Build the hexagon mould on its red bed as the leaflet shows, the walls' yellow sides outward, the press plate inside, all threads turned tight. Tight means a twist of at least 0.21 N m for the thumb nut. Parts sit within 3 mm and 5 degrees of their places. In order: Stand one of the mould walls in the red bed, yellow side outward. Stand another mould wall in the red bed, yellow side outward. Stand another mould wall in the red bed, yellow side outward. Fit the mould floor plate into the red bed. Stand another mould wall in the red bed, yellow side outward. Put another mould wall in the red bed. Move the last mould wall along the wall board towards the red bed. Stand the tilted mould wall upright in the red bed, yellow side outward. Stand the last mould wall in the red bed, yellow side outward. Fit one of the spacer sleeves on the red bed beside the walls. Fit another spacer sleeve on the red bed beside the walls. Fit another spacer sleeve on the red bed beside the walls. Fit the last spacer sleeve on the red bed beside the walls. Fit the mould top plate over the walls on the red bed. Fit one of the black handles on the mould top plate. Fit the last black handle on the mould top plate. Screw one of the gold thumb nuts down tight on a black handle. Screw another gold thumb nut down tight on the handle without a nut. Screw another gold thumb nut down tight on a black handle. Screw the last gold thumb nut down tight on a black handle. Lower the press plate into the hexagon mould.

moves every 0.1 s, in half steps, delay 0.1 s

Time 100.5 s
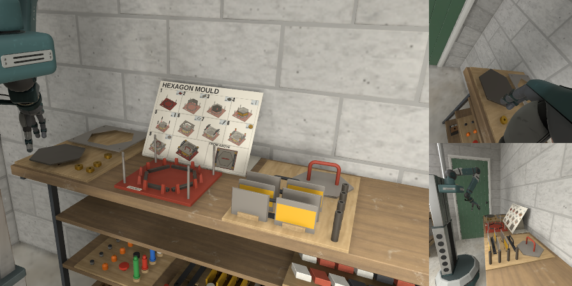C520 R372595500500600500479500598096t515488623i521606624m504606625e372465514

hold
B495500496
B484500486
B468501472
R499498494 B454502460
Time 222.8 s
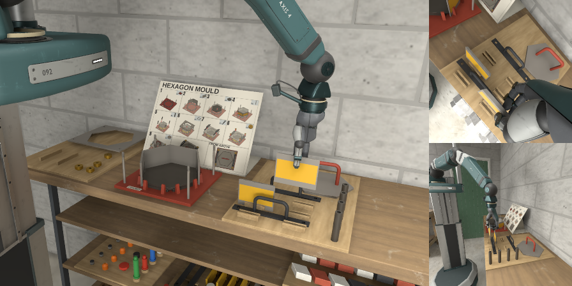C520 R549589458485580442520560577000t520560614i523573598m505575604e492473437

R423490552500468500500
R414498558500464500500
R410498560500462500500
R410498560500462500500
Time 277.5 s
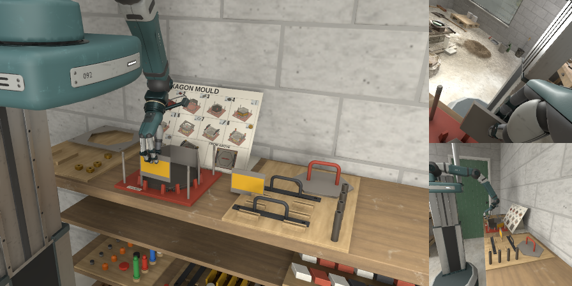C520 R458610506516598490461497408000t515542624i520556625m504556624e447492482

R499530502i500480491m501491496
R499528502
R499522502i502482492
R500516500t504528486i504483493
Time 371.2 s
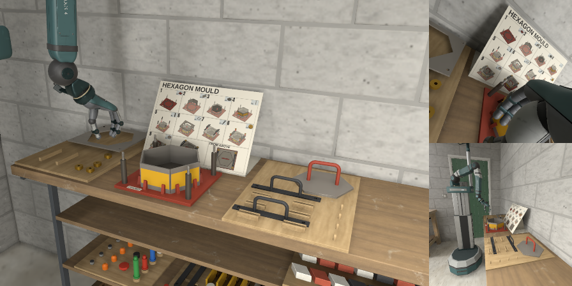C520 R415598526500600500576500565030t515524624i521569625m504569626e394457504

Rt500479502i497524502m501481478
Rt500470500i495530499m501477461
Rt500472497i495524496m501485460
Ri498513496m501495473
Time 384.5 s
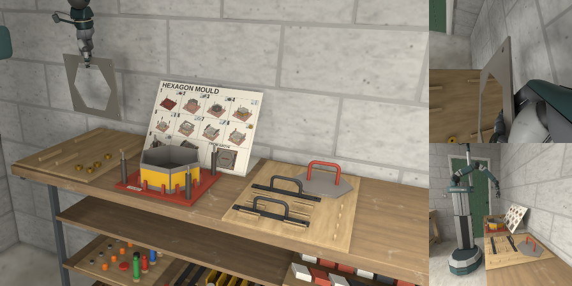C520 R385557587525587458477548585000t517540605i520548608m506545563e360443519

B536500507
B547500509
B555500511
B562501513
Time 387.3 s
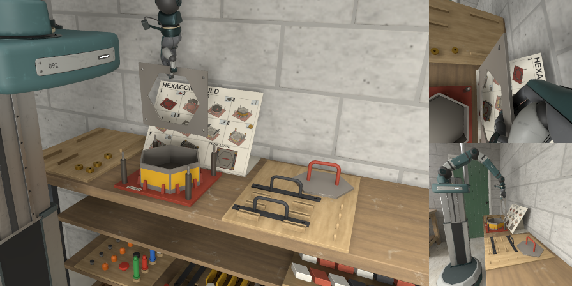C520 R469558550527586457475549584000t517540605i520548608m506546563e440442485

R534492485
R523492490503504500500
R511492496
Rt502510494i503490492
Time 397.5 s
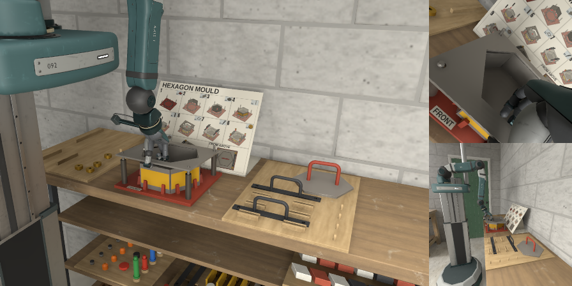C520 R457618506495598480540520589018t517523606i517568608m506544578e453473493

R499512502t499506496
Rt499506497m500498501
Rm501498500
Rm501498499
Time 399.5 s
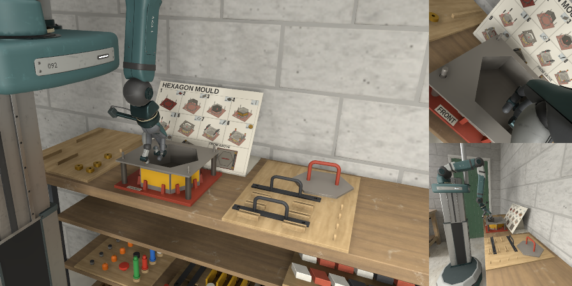C520 R456608504495598480540521589035t515513611i515581612m506544574e452461490

R514420495497500500500
R526430492494500498500
R523456493
R511482496
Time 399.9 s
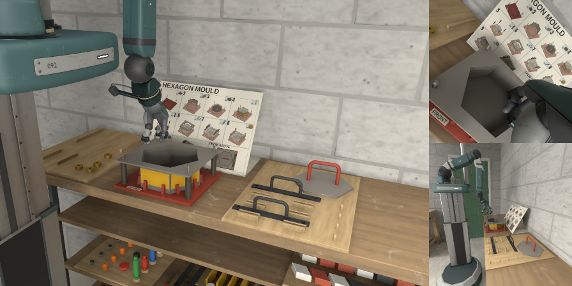C520 R459593502496597478540522589035t515513611i515581612m506544574e451447483

R503496500
hold
hold
hold
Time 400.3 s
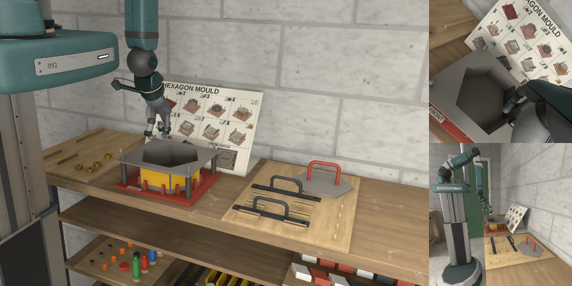C520 R459592502496597477540523589035t515513611i515581612m506544574e451446483

hold
R503502502
hold
hold
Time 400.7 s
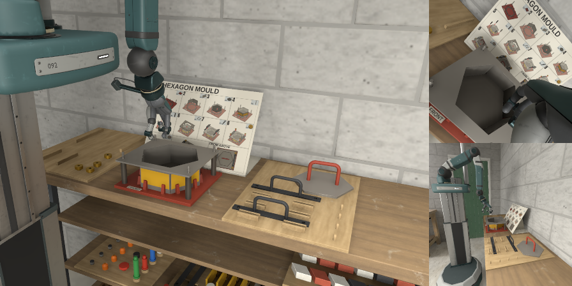C520 R460592502496597477540523589035t515513611i515581612m506544574e451446483

hold
hold
Rt501498503i500503504m500500504
Rt504491510i501511511m499501521
Rt500484513i503519512m498522542
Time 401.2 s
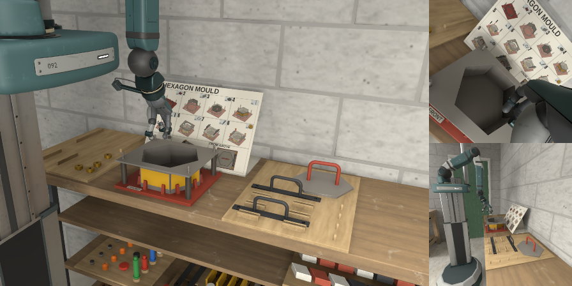C520 R460592503496597477540523589040t516509615i515586618m506543581e451446483

Rt500480509i504517508m498555544
Rt498485503i505508503m499553528
Ri503505499m500539508
Rt499497499i502503499m500518500
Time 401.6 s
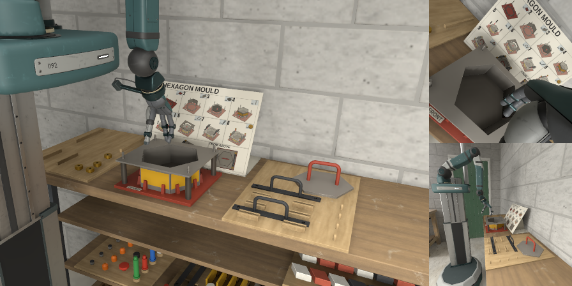C520 R460592503496597477540523589096t516489623i520603625m504598626e451446483

hold
R501500498t500504501i501500500m500499500
R526496492494498498500t500516501i500490500m500489500
R559490482488498499500
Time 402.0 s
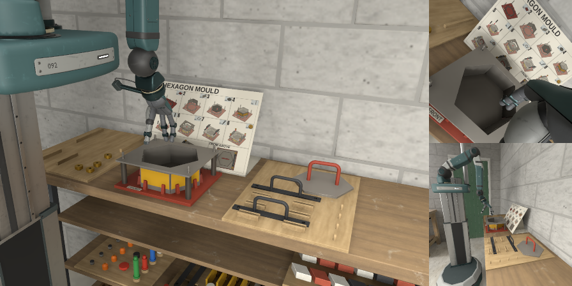C520 R462592502496597476540524589091t515494624i521599626m504601626e452446482

R588490474483496500500t500512500i500491499m500489500
R605496467480496500500t500511500i500491500m500489500
R614500466479494501500t500514500i500489500m500488500
R617500465480494503500t500513500i500489500m500488500
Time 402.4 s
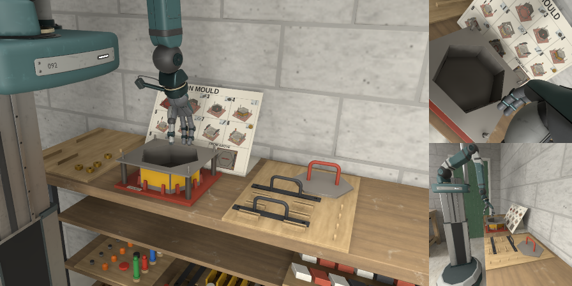C520 R481591496497593463537535586059t515511625i521585626m504586626e462446474

R616500463481494506500t500511500i500490500m500488500
R615500461484494508500t500498500i500499500m500499500
R616500463484494508500t500504499i500496499m500498499
R616500463486494509500t500503500i500494500m500494500
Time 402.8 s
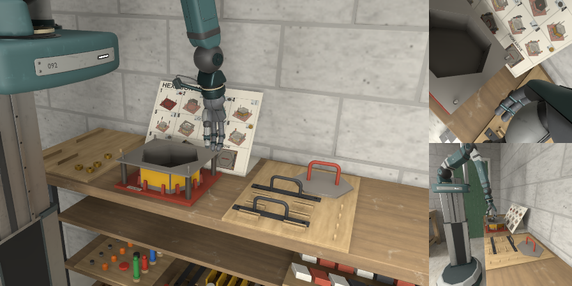C520 R504591488494587452532547582045t515518624i521578625m504579626e473451466

R615500464487494510500t500504500i500495500m500495500
R613500463489494512500t500502500i500496500m500495500
R608504464492492511500t500505499i500496499m500498499
R600510468493494510500t499500500i500499500m500498500
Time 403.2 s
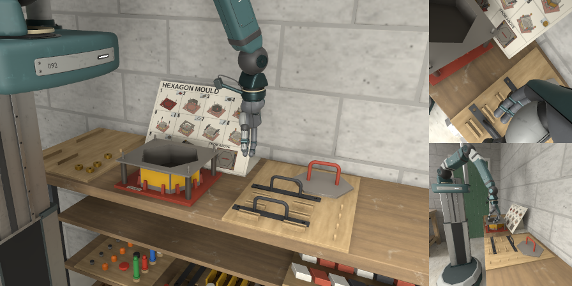C520 R527591481489582444523557579034t515523624i521571625m504572625e483461459

R578522476494494508500t500499500
R553536483495496506500
R530548490
R516554495
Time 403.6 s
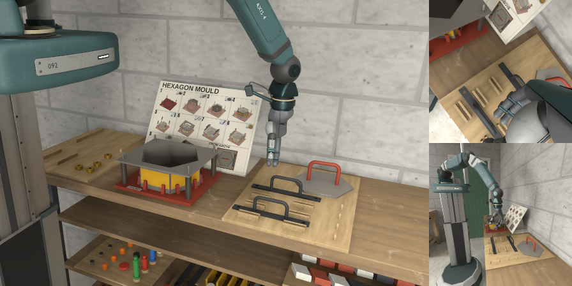C520 R539597477486580441518560578034t515522624i521571625m504571625e489475456

R508556499500500500500
R503556500
R500550500
R497542500
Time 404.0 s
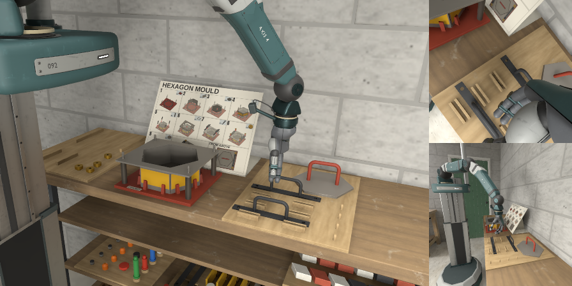C520 R541609476486580441518561578034t515522624i521571625m504571626e490487456

R497526500
R500512500
hold
R500500500
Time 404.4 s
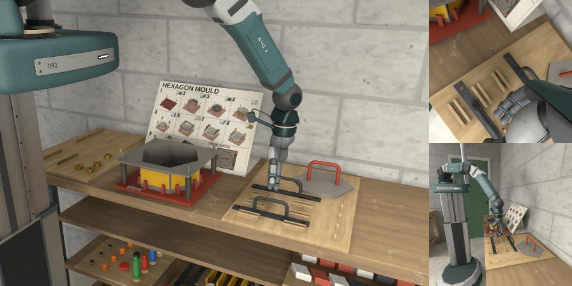C520 R540612476486580441518560578034t515522624i521571625m504571626e490490457

hold
hold
R498512499
R498526496
R498538493
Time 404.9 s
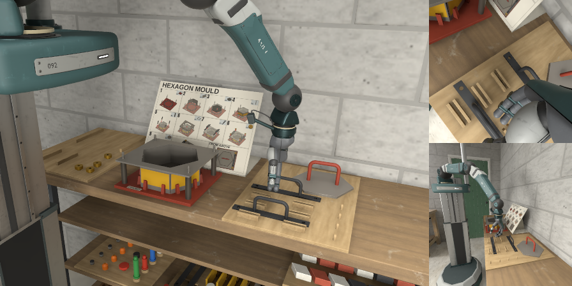C520 R540615476486580441518560578034t515522624i521571625m504571626e490492457

R497540490
R497536488
R495530486
R496522485
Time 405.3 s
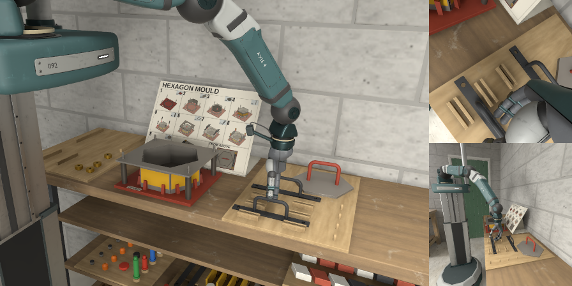C520 R539622474486580441518560578034t515522624i521571625m504571626e490499455

R498516486
R499508492
R498504496
hold
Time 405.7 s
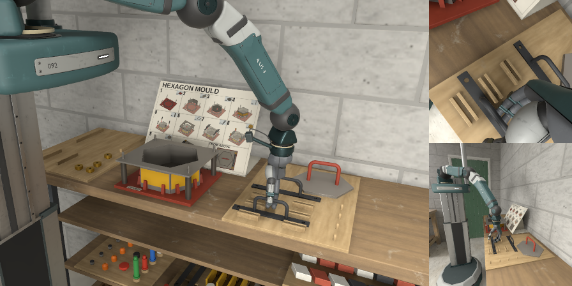C520 R539624472486580441518560578034t515522624i521571625m504571626e490500455

hold
Rt500504500i500495500m500495500
hold
Rt500504500i500495500m500494500
Rt500504500i500495500m500494500
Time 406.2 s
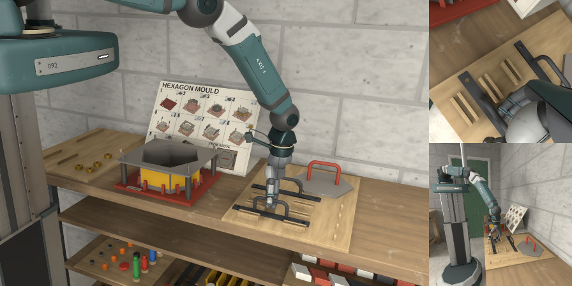C520 R539624472486580441518560578027t515525624i521567625m504567626e490500455

Ri500495500m500494500
Rt500503500i500494500m500494500
Rt500504500i500494500m500494500
Rt500504500i500494500m500494500
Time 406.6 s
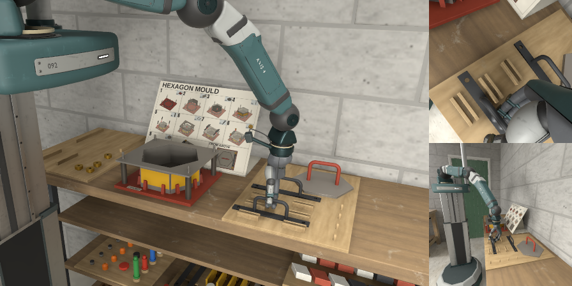C520 R539624472486580441518560578017t515529624i521561626m504560626e490500455

Rt500504500i500494499m500494499
Rt500504500i500497499m500494499
Rt500504500i500500499
Rt499504500i500501500m500497500
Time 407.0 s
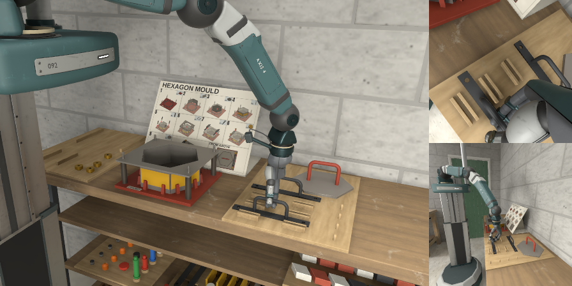C520 R539624472486580441518560578006t516534624i521556625m504552625e490500455

Rt499504500m500501500
Rt500504500i500501500m500501500
R500496500t500505500
R500486500t500505500
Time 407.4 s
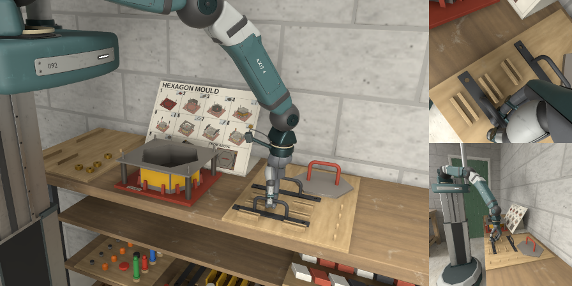C520 R539624472486580441518560578002t515538624i521558625m504553625e490500455

R500474500t500503500
R500464500t501507497i500493498m500495498
R500458500t502519490i499485494m500491495
R500448500t504530483i498477490m501487493
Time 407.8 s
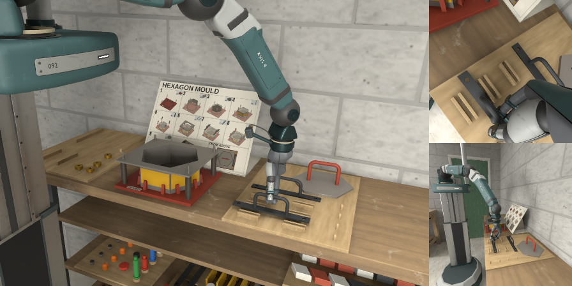C520 R539619472486580441518560578000t516545623i521557625m504552625e491493455

R500436497t504529482i498478489m501488493
R500420497500500500500
R498412499
R492418504500498500500i497479489
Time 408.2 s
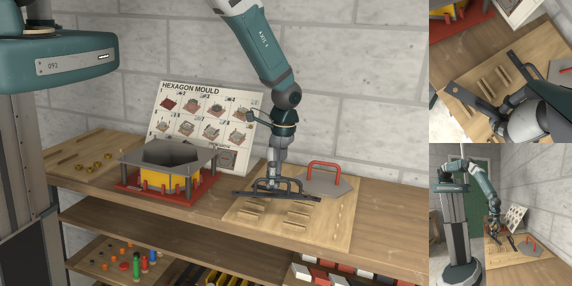C520 R539605472487580441518560578000t515550620i523554624m503548623e490478454

R483434510500494500500t505525485m502492496
R471452518499490502500
R458468526499486502500
R441482538500480500500i499477488
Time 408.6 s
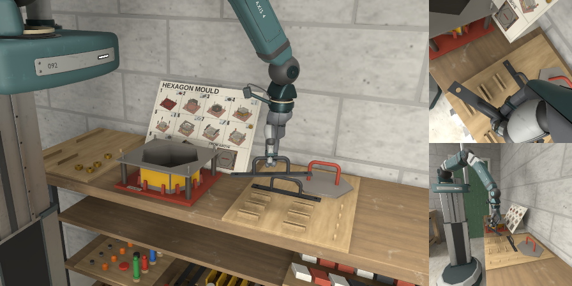C520 R535593474490580441514560579000t516550620i521556625m507548623e487467456

R428492546500476500500m498491495
R417498553500474500500
R412500556500470500500
R409500557500470500500
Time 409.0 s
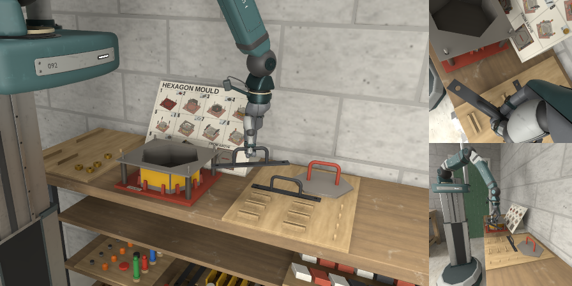C520 R520592484500580440500560580000t516550620i521556625m506548623e479461465

R409498554499470502500
R411498555499470502500
R409498557500470500500
R411498555500470500500
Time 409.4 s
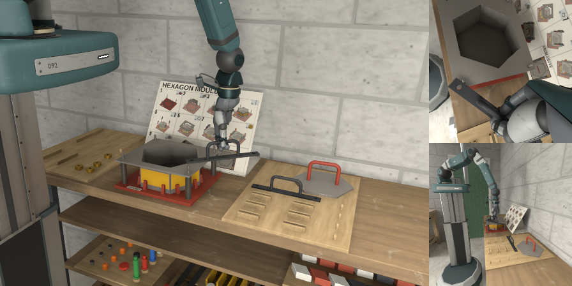C520 R503592496513580441483560578000t516550620i521556625m506548623e470457475

R411498555500470500500
R411498555500470500500
R411498555500470500500
R411498555500470500500
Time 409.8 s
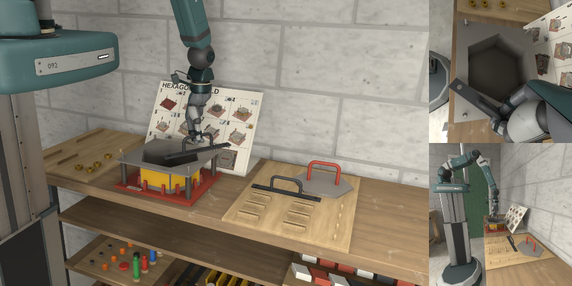C520 R485592507526580446466560572000t516550620i521556625m506548623e458455483

R411500555500470500500
R412500554500470500500
R412498554500470500500
R412498554500470500500
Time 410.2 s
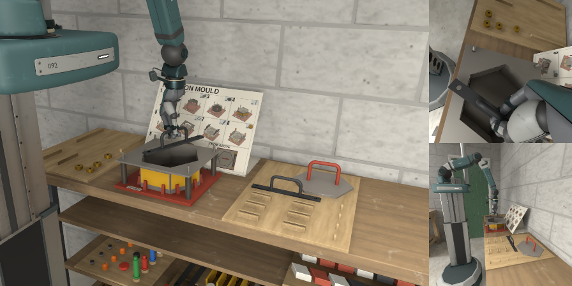C520 R467592519537580452451560563000t516550620i521556625m506548623e445455491

R412498554500470500500
R418498548500472500500
R426498544500474500500
R439502537501478498500
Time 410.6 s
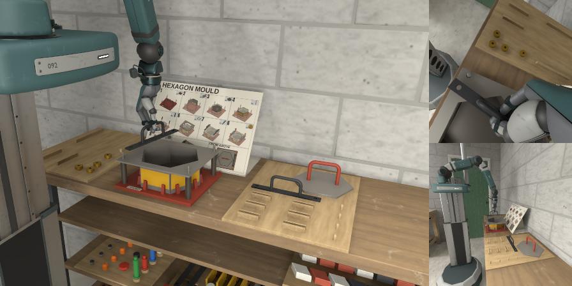C520 R450592530546580460439560552000t516550620i521556625m506548623e433457496

R454504528503484500500
R470510517500490500500
R483512510500494500500
R492510504
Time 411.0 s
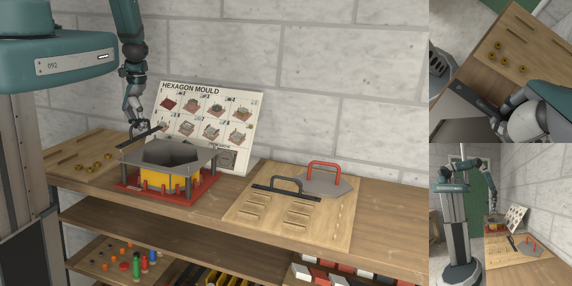C520 R441594535550580465434560545000t516550620i521556625m506548623e428460498

hold
hold
hold
R504502495500490500500
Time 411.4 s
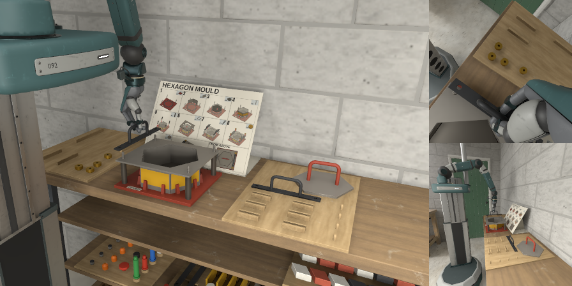C520 R441595536550580466434560545000t516550620i521556625m506548623e428460498

R508504493500482500500
R506504492
R502500497
hold
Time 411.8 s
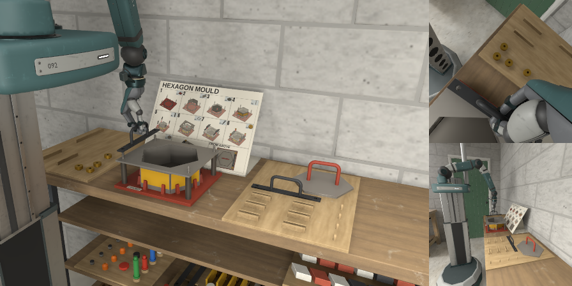C520 R442596535552580470431560539000t516550620i521556625m506548623e428460498

hold
R500500500500498500500
R497502500
R497502500
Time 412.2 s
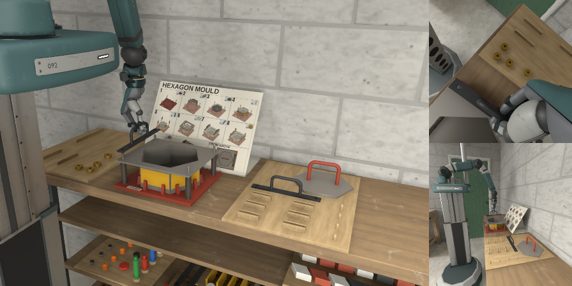C520 R442596535553580471430560539000t516550620i521556625m506548623e428461498

R499502502
R500504500
R500506500
R500510500
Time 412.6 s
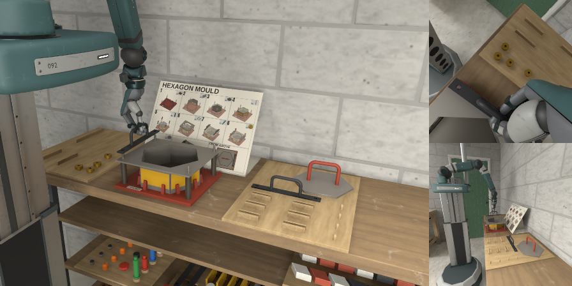C520 R442597535553580470430560539000t516550620i521556625m506548623e428462499

R500512500
R500516497
R500518497
R498518499
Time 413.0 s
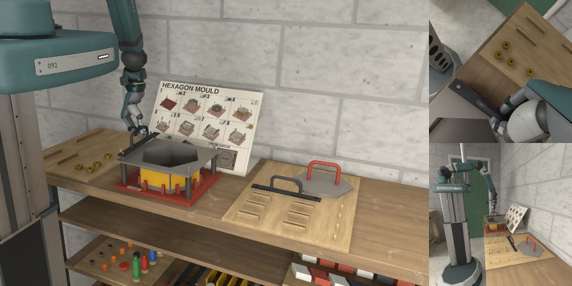C520 R442600535553580470430560539000t516550620i521556625m506548623e428465500

R500516500
R500510500
hold
hold
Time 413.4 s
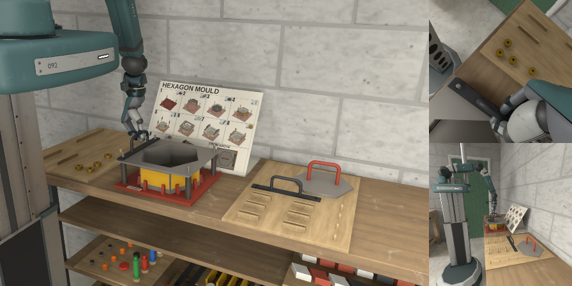C520 R442603535553580471430560539000t516550620i521555625m506548623e429467500

hold
hold
Rt503520489i499482492m499493496
Rt501507497i499494498m499498499
R498500499t500498500i498502500m500501500
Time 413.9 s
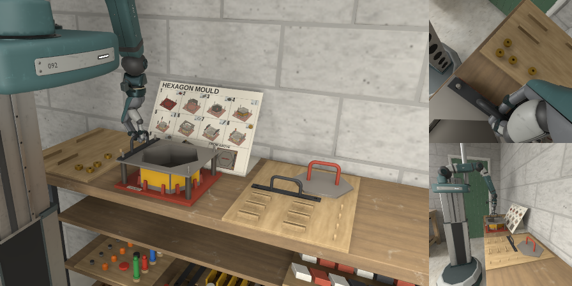C520 R442603535553580471430560539000t517551620i527553624m505548623e429467500

Rt499495501i496505501m501504501
Rt500494501i499505500m501505500
Rt499479503i499514500m501518501
Rt498476504i499511500m500516502
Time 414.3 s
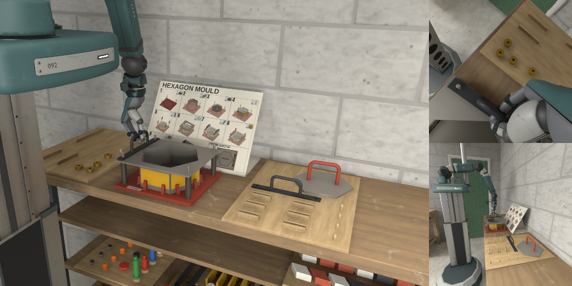C520 R442603535553580471430560539000t517544621i523563625m506555623e428467500

Rt498480503i499508500m499516502
Rt499489501i499503500
Rm499505500
Rt500497501m499502500
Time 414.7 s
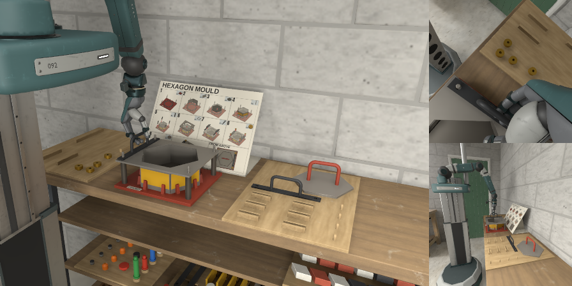C520 R442603535553580471430560539032t515524624i521571625m505570625e428467500

hold
R500498500
R492494504
R486486509
R480478513
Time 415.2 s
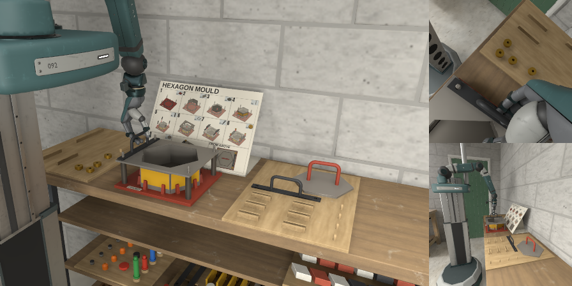C520 R441602536553580471430560539034t515523625i521571625m504571625e427466500

R480472513
R484462508
R489450504
R493448502
